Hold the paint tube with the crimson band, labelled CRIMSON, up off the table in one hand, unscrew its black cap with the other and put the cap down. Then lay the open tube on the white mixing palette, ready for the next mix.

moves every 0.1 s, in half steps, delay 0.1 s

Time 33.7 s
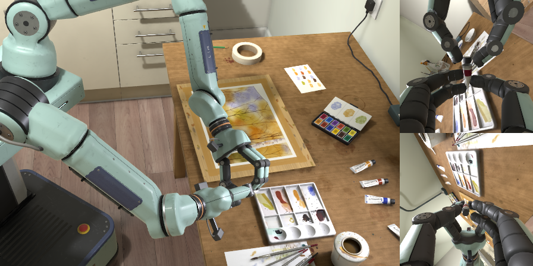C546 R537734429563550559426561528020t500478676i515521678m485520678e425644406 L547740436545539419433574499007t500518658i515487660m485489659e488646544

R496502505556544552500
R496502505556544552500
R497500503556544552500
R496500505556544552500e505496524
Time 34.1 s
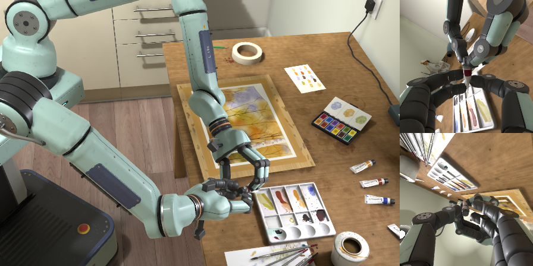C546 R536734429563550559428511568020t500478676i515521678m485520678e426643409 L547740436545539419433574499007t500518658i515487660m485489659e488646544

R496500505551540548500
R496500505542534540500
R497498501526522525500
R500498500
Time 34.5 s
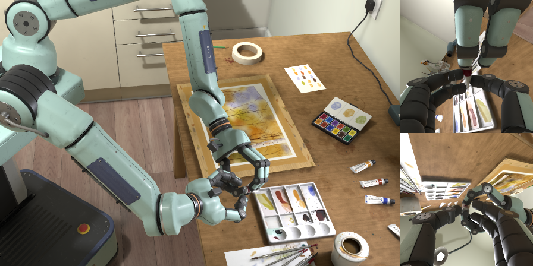C546 R535734430564550559454463581020t500478676i515521678m485520678e427642412 L547740436545539419433574499007t500518658i515487660m485489659e488646544

hold
R500500500500500500500
hold
hold
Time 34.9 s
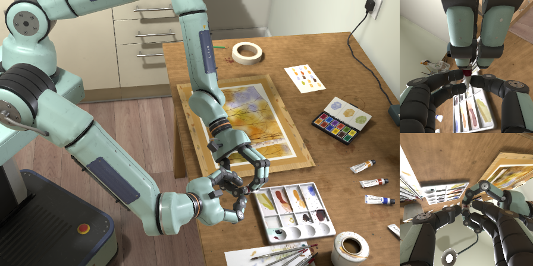C546 R535734430564550559455462581020t500478676i515521678m485520678e427642412 L547740436545539419433574499007t500518658i515487660m485489659e488646544

Lm500503499
hold
hold
Rt500508500m500492500 Lt500496499
hold
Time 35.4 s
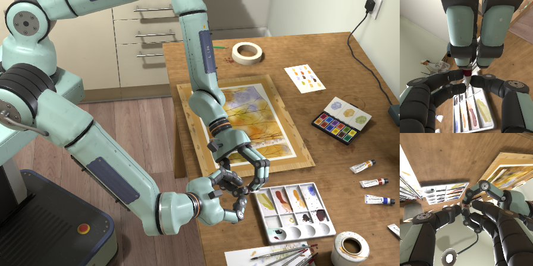C546 R535734430564550559455462581020t500478676i515521678m485520678e427642412 L547740436545539419433574499007t500518658i515487660m485489659e488646544

Rm500492500
Rm500495500
Rt500504500m500492499
Rt500506499m500490498
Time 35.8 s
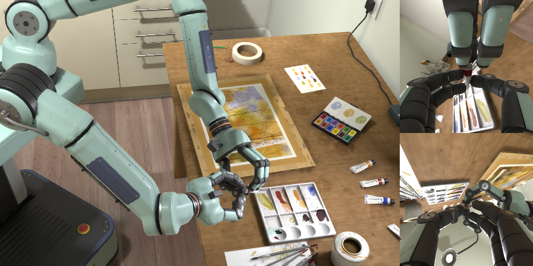C546 R535734430564550559455462581011t500484677i515521678m485514679e427642412 L547740436545539419433574499007t500518659i515487660m485489660e488646544

Rt500508499m500489497
Rt500509498m500487496
Rt500509496m500486494
Rt500510495
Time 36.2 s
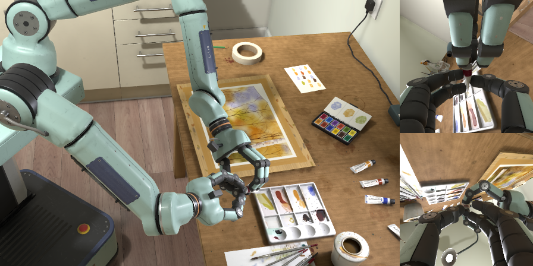C546 R535734430564550559455462581009t500486678i515521678m485513680e427642412 L547740436545539419433574499007t500518659i515487660m485489660e488646544

hold
hold
R500500500484488487500
R501502498469474471500
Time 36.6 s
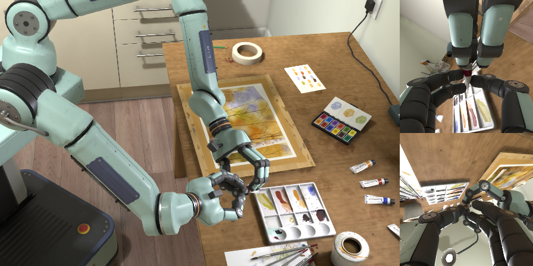C546 R535734430564550559454464581008t500486677i515521678m485513680e427642412 L547740436545539419433574499007t500518659i515487660m485489660e488646544

R503500497457464459500
R504500495451460453500
R503500497446456448500
R503500497444456448500
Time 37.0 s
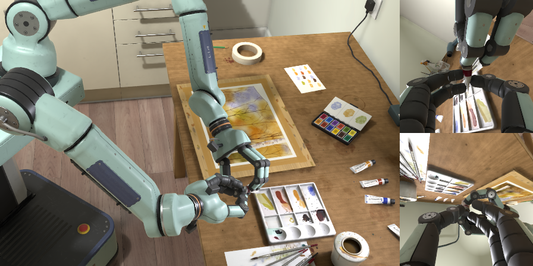C546 R536734429563550559426514566008t500486677i515521678m485513680e426644409 L547740436545539419433574498007t500518659i515487660m485489660e488646544

R503498497444454448500
R505496498442454447500
R503498497443456445500e498504488
R503496499445456446500
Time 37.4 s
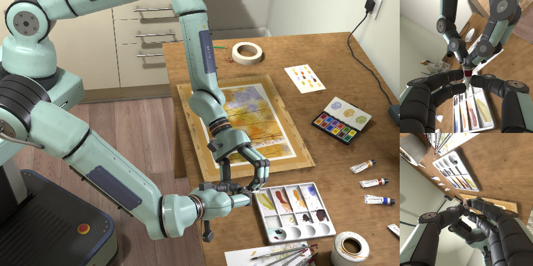C546 R537733429563550560425559530008t500486677i515521678m485513680e425644405 L547740436545539419433574499007t500518659i515487660m485489660e488646544

R504496500444454448500
R504496500442454447500
R502496501443454445500
R501494503441454444500
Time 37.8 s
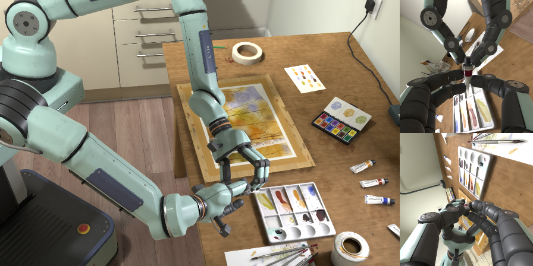C546 R538733429562550560458586471008t500486677i515521678m485513680e424645402 L547740436545539419433574499007t500518659i515487660m485489660e488646544

R501494503441454444500
R501494503441454444500
R501496503441454444500 Lt500495497i500504498
R500496504441452444500
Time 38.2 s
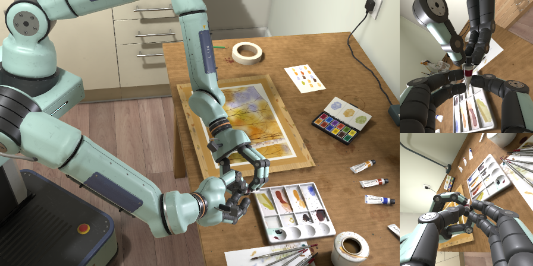C546 R538732429563550559502575434008t500486677i515521678m485513680e422645398 L547740436545539419433574499007t500518659i515487660m485489660e488646544

R498496506441452444500
R498498506441452444500
R496498505443452445500
R496498505443452445500
